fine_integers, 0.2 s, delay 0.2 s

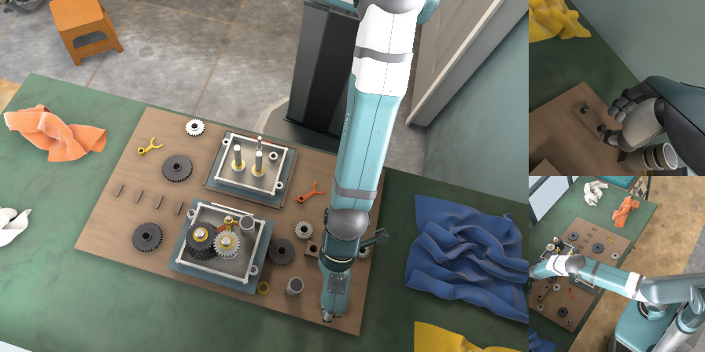R 746 210 70, 0 0 -100, 96 27 0, 23, tips 15 28 124, 24 66 125, 6 66 125. Base. Camera 864 81 858, -38 -13 -92, -38 93 3
74561,20967,7000,-18961,-25012,25,2310,1524,2805,12379,2355,6613,12491,643,6616,12452,0,0,0

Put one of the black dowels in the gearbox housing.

74611,20949,4450,-18935,-25019,-11,2104,1528,3045,12349,2354,6477,12518,642,6497,12474,2,0,-4
